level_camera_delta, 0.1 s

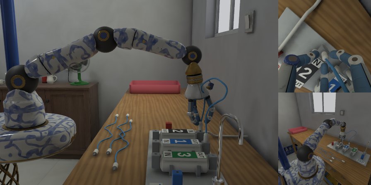R 235 273 926, 17 99 0, 14 -3 -99, 27, tips 0 -22 147, 19 11 147, -18 10 147. Base. Camera 384, 0 17 98, 100 1 0

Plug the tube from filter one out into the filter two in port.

R499500498500500500489t500509500i495497500m505498500 B500500500
